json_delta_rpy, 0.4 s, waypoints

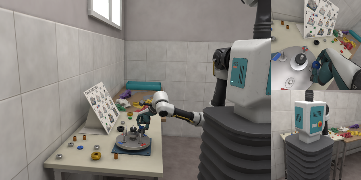R 365 -367 934, 14 6 -99, 37 -93 0, 15, tips 17 26 106, 17 68 107, 6 44 65, -10 41 58, -22 41 52. Base. Camera 570 702 1379, -15 -97 -20, -99 15 2

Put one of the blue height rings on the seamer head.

{"arm": {"position": {"x": -0.2, "y": 0.7, "z": -16.8}, "rotation": {"roll": 0.0, "pitch": -0.1, "yaw": 0.0}, "grip": 0.00, "thumb": {"thumb_x": 0.2, "thumb_y": 2.7, "thumb_z": -0.9}, "index": {"index_x": 0.9, "index_y": -3.1, "index_z": -0.9}, "middle": {"middle_x": 0.0, "middle_y": 0.0, "middle_z": -0.1}, "ring": {"ring_x": -0.2, "ring_y": 0.2, "ring_z": -0.1}, "little": {"little_x": 0.6, "little_y": -0.8, "little_z": 0.6}}, "base": {"forward": 0.3, "left": 0.3, "turn_left": 0.0}}
